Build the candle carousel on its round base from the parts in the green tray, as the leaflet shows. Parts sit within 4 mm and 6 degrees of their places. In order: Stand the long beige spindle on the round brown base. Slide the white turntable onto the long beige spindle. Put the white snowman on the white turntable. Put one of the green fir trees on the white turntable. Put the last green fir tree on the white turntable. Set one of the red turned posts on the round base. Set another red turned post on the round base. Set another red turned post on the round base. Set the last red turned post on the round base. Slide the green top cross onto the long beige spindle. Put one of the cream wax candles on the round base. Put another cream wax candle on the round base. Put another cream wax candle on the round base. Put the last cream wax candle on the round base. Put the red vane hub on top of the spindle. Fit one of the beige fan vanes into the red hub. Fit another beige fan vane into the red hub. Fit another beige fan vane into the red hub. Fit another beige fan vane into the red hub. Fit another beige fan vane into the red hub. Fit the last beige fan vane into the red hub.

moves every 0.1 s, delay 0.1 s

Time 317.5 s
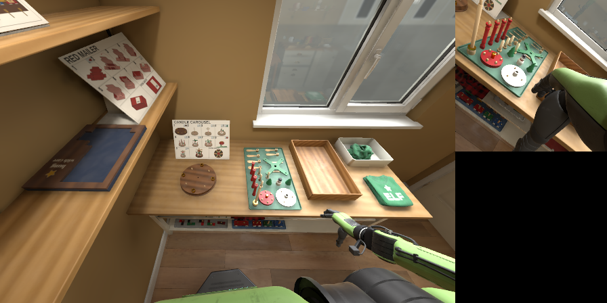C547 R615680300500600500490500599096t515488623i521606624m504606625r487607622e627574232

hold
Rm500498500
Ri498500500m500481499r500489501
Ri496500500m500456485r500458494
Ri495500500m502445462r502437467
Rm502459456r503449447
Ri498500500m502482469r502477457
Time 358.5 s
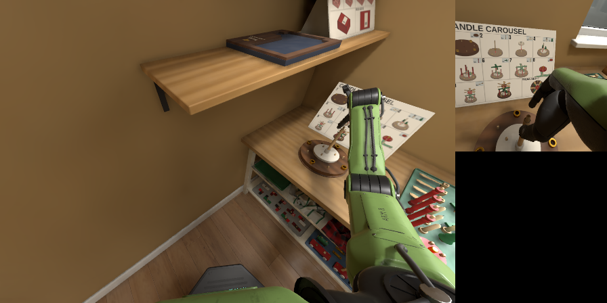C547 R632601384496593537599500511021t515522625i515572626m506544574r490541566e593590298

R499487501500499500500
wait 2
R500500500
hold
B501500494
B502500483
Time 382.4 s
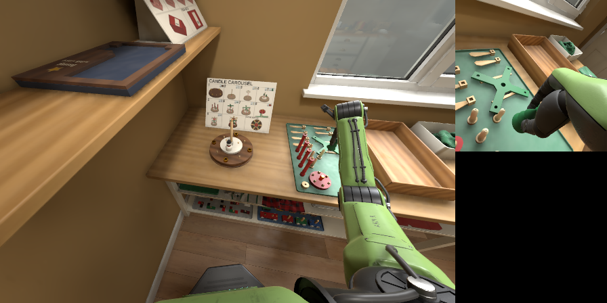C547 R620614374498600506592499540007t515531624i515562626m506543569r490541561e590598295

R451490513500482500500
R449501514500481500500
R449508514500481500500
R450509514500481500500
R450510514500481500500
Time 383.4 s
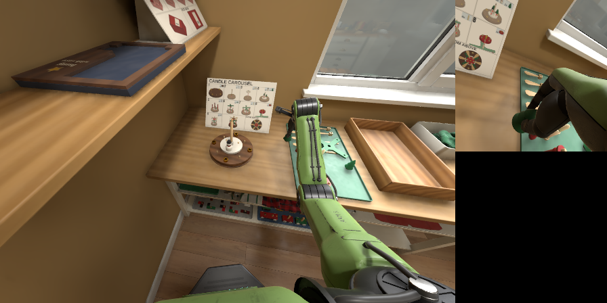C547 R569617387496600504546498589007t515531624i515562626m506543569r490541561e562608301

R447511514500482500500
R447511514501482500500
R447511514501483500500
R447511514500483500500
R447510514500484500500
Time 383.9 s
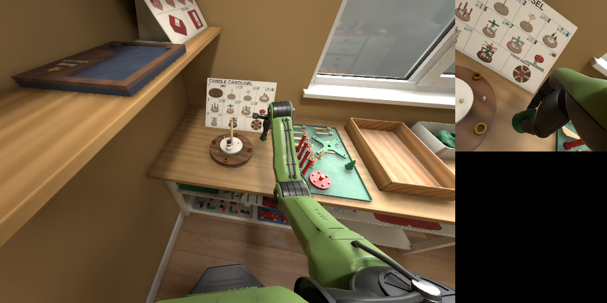C547 R542623394496600503514498599007t515531624i515562626m506543569r490541561e546608304

R450510513500485500500
R458508510501488500500
R469506507501491500500
R482503504
hold
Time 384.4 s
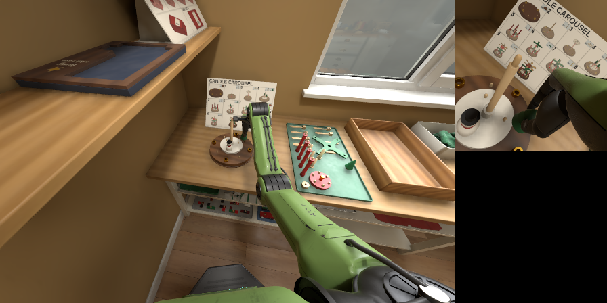C547 R520627400496600502492498600007t515531624i515562626m506543569r490541561e536604307

hold
R500500499500500500500
R499501500
R494505502501499501500
R491509503
R492512502501499501500
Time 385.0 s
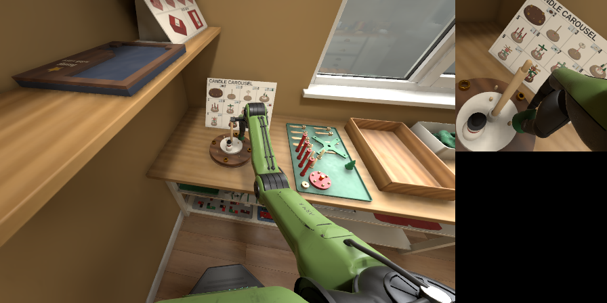C547 R518629400495600503491497600007t515531624i515562626m506543569r490541561e534604306

R495512501501500501500
R498508500
hold
hold
R500500501
R500501501
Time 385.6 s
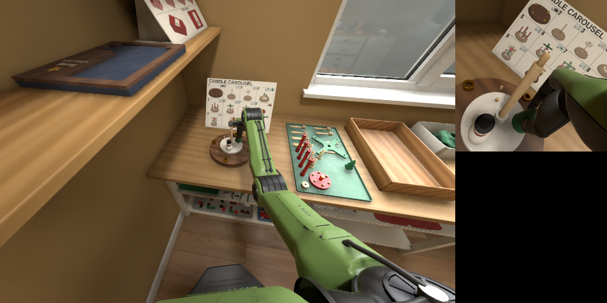C547 R516633401494600504491496600007t515531624i515562626m506543569r490541561e534605306

R500504501
R500506500
R500505500
hold
hold
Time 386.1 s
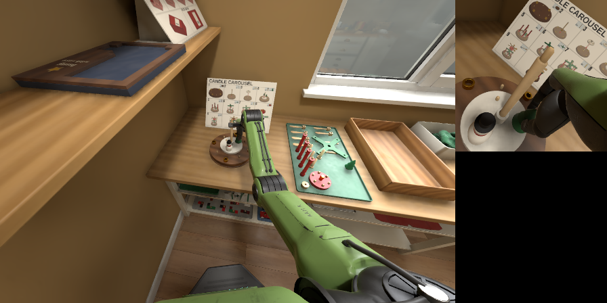C547 R516635401494600504491496600007t515531624i515562626m506543569r490541561e534605305

hold
R500502500501500500500
R500503500
R500503500501499500500
hold
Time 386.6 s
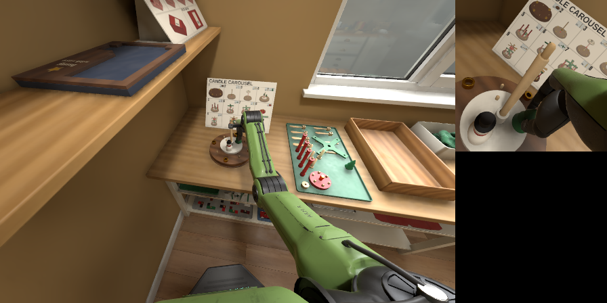C547 R516636401494600505491495599007t515531624i515562626m506543569r490541561e534606305

hold
R500500500500500500500
Rt501503499i501497499m500500499
Rt500501500i500499500
Rt500499500i500501500m500500501
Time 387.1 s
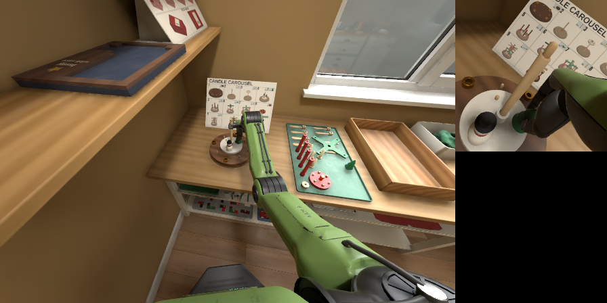C547 R516636401494600505490494599007t515531624i516562626m506544569r490541561e534606305

Rt500498500i500502500m500500501
Rt500497500i500503500
Rt500496500i499505500
Rt500495500i499506500m500500502r500499502
Rr500499504
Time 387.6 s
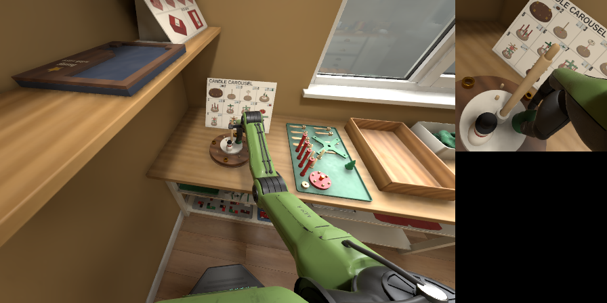C547 R517636401494600505490495599015t515526625i515568626m506544570r490541561e534606305

Rm500500502
Rm500500502r500500503
Rm500500502
Rm500500502
R500499500
R500493500
R500484499
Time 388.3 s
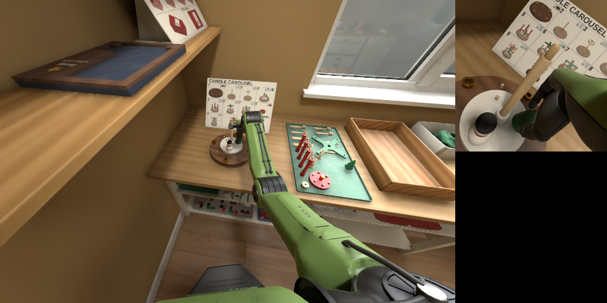C547 R517636401494600505490495599018t515524625i515570626m506543574r490540566e534606305

R504472498501499498500
R511465497501498496500
R525468494500500495500
R539478491498503494500
R549489489497505493500
